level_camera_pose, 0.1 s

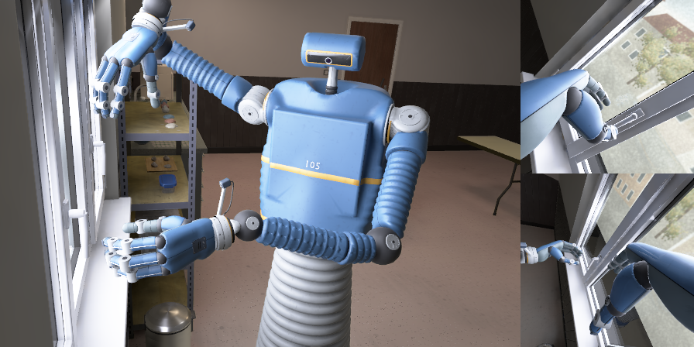R -344 247 1241, 0 100 0, -43 0 -90, 154, tips 26 -17 196, 37 167 199, 7 168 200, -22 168 194. L -300 510 940, -97 11 20, 19 -3 98, 65, tips 26 -29 198, 37 -120 199, 7 -120 199, -22 -121 194. Camera 1881, 2 33 94, 100 -7 0
R414562560500600500457500410154t500500500i500500500m500500500r500500500 L425627485403511520519497598065t500500500i500500500m500500500r500500500

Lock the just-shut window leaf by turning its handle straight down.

R413562560500600500457500410154 L431627484403511521521497598065
